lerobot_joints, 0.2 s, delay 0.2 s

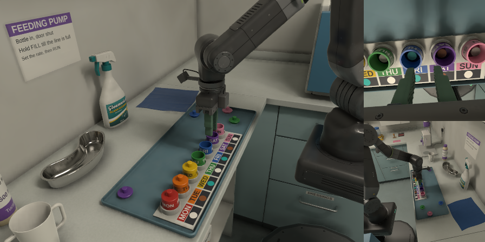R joints -45 28 101 0 52 36, 394 243 969, 0 0 -100, 15 -99 0, 27. Torso joints 471. Camera 72 831 1371, 51 -71 -49, -83 -56 -5
{"j1.pos": -44.9, "j2.pos": 27.7, "j3.pos": 100.6, "j4.pos": 0.4, "j5.pos": 51.7, "j6.pos": 36.1, "grip.pos": 24, "t1.pos": 470.8}

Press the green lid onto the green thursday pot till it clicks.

{"j1.pos": -33.0, "j2.pos": 25.5, "j3.pos": 108.1, "j4.pos": 0.1, "j5.pos": 46.6, "j6.pos": 24.5, "grip.pos": 24, "t1.pos": 470.8}
